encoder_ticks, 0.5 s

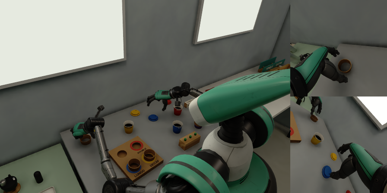R joints 24 58 -13 119 54 -58 1, 529 -253 143, 34 -2 -94, 82 50 28, 80, tips 15 -1 124, 24 94 125, 6 94 125, -10 40 66, -21 39 59. L joints 52 14 -31 72 9 -71 61, 697 149 71, 22 -24 -95, -86 -50 -8, 87, tips 15 4 125, 24 -98 125, 6 -98 125, -10 -40 66, -22 -39 59. Torso joints 295. Base. Camera -85 537 852, 56 -63 -54, -73 -68 3
2316,2704,1895,3402,2657,1385,2063,80,15,-1,124,24,94,125,6,94,125,-10,40,66,-21,39,59,2641,2205,1693,2862,2146,1243,2738,87,15,4,125,24,-98,125,6,-98,125,-10,-40,66,-22,-39,59,295,0,0,2048

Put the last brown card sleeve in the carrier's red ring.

2315,2704,1895,3403,2657,1385,2063,80,15,-1,124,23,94,125,6,94,125,-10,40,66,-21,39,59,2649,2176,1684,2767,2128,1318,2744,62,15,-8,125,24,-82,125,6,-84,125,-10,-40,67,-21,-39,59,295,0,0,2048
